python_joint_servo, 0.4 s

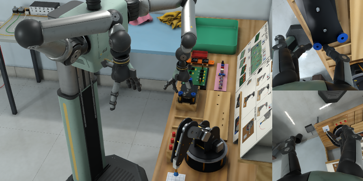R joints 159 51 -131 125 -83 40 61, 399 -295 457, 1 -1 -100, 0 100 -1, 126, tips 0 -75 145, 23 74 147, 0 74 147, -23 74 147. L joints 85 64 -114 127 -67 -17 -38, 348 290 94, -2 -2 -100, 99 -14 -2, 31, tips 0 24 145, 23 -92 138, 0 -24 146, -23 -87 141. Torso joints 799. Camera 1134 -1300 1353, -46 68 -57, 84 54 -4
right.servo_j([2.767, 0.894, -2.291, 2.184, -1.456, 0.699, 1.066])
right.gripper.move(0.126)
right.move_thumb(0.000, -0.075, 0.145)
right.move_index(0.023, 0.074, 0.147)
right.move_middle(0.000, 0.074, 0.147)
right.move_ring(-0.023, 0.074, 0.147)
left.servo_j([1.477, 1.111, -1.990, 2.221, -1.178, -0.305, -0.661])
left.gripper.move(0.031)
left.move_thumb(0.000, 0.024, 0.145)
left.move_index(0.023, -0.092, 0.138)
left.move_middle(0.000, -0.024, 0.146)
left.move_ring(-0.023, -0.087, 0.141)
torso.move(0.799)

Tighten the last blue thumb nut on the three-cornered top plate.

right.servo_j([2.768, 0.893, -2.291, 2.182, -1.458, 0.701, 1.064])
left.servo_j([1.448, 1.138, -1.950, 2.227, -1.179, -0.309, 0.186])
left.gripper.move(0.033)
left.move_thumb(0.000, 0.025, 0.145)
left.move_index(0.023, -0.100, 0.131)
left.move_middle(0.000, -0.025, 0.146)
left.move_ring(-0.023, -0.102, 0.130)
torso.move(0.798)
